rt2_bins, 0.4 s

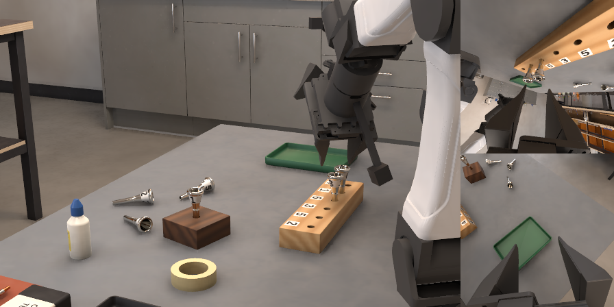R 324 -346 108, 50 46 -73, 73 -68 7, 75. L 223 -25 99, 29 -63 -72, 91 43 0, 40. Camera 61 1020 444, 28 -91 -30, -96 -29 -2

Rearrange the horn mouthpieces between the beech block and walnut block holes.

0 128 128 128 128 128 128 0 129 127 107 129 128 128 140
